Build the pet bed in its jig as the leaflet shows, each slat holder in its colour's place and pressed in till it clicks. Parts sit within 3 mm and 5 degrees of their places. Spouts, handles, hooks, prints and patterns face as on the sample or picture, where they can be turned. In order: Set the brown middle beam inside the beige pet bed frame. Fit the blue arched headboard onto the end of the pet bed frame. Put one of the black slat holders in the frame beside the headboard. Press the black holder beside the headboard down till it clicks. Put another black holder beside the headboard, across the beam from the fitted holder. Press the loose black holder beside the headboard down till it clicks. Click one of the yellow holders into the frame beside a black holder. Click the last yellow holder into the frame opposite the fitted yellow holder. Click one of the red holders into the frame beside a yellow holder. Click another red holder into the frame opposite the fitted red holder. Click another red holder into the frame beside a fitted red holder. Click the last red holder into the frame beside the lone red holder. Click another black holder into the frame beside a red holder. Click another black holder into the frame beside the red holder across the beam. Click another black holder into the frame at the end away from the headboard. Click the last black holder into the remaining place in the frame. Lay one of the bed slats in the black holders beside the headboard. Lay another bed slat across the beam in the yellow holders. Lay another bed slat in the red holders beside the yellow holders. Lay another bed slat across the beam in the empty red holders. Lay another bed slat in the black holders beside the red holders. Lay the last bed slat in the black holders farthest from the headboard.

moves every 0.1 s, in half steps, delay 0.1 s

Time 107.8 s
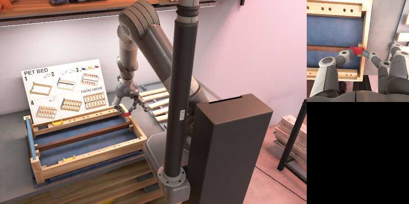C533 R471696536494599511589500545023t500476675i530595676m500523677r470598675e493560458

R397496496e457532483
R397496496500500502500e459534485
R395496497e459536489
R396496498e459538491
R396496498e459542493
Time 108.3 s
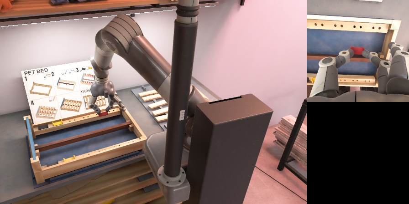C533 R438695535494599511589500545023t500476675i530595676m500523677r470598675e478572453

R395498497
R395498497
R399498496
R411504497
R430510500
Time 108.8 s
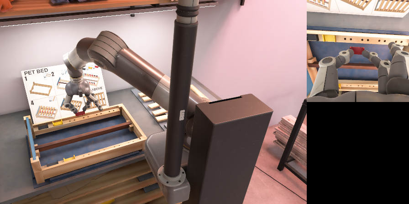C533 R410695533495599510589500545023t500476675i530595676m500523677r470598675e467585453

R458518499
R480522500
R494516500t500504499m500494498r500499500
Rt500502499i500503498m500497499r500501499
R502500500500500502500t500501500i500508496m500498500r500506497
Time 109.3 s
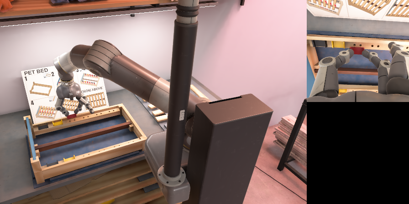C533 R404699533494599511589501545023t500476675i530595676m500523677r470597675e464591454

R502498500i500511494r500509495
R500500502t500503499i500510495m500496499r500508495
R497510510498500500500t500504499i500502499m500494498r500501499
R495520516t500505498i500495503m500493497r500495503
R495524514i500493504r500492504
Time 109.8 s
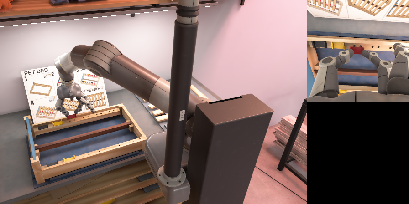C533 R404700535493599510589502545023t500476676i530605671m500522678r470605671e464591456

R496520504i500493503r500493504
R500514500i500495502m500493498r500495502
R502512500i500496502r500496502
R502516500
R500520500
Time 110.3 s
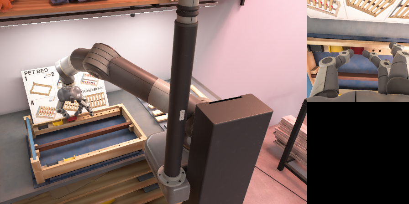C533 R403705536493599510589502545023t500476675i530596676m500523677r470595676e462595458

R500526500t500506498i500499501m500491497
R500528500t500507498m500489496
R502528498t500509497i500499500m500487496
Rt500510497m500485495
R500520502t500511497m500482494
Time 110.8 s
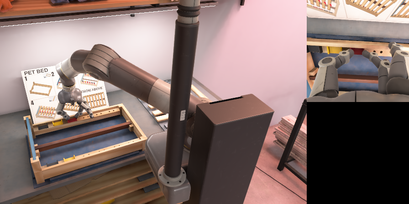C533 R403707536492599510589502545024t500476675i530595676m500523677r470595676e462596458

Rt500512497m500481494
R500518502m500482494
R500508502t500508498i500506497m500487496r500508496
R500494500t500500499i500511494m500496499r500517491
R502478500t500495501i500522487m500503501r500522486
R504462502500500498500t500494501i500522486m500505501r500520486
R516462503t500495501i500517487m500505501r500514489
